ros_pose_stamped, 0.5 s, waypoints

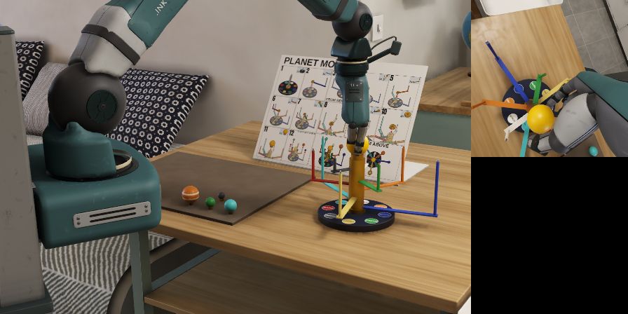R 624 112 1001, 34 50 -80, -45 -66 -60, 37, tips 16 11 124, 15 83 126, 7 44 74. Base. Camera -169 -1032 1372, 40 87 -29, 91 -42 -3
pose: {position: {x: 0.6243, y: 0.1122, z: 1.0009}, orientation: {x: -0.905, y: 0.282, z: -0.095, w: 0.303}}
gripper: {position: 0.0373}
thumb: {thumb_x: 0.0155, thumb_y: 0.0110, thumb_z: 0.1244}
index: {index_x: 0.0150, index_y: 0.0828, index_z: 0.1259}
middle: {middle_x: 0.0066, middle_y: 0.0439, middle_z: 0.0744}
base: {forward: 0.0000, left: 0.0000, turn_left: 0.000}

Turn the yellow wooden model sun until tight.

pose: {position: {x: 0.6318, y: 0.1114, z: 1.0020}, orientation: {x: -0.915, y: -0.249, z: 0.085, w: 0.306}}
gripper: {position: 0.0384}
thumb: {thumb_x: 0.0155, thumb_y: 0.0112, thumb_z: 0.1244}
index: {index_x: 0.0149, index_y: 0.0827, index_z: 0.1259}
middle: {middle_x: 0.0066, middle_y: 0.0439, middle_z: 0.0746}
base: {forward: 0.0001, left: 0.0000, turn_left: 0.001}
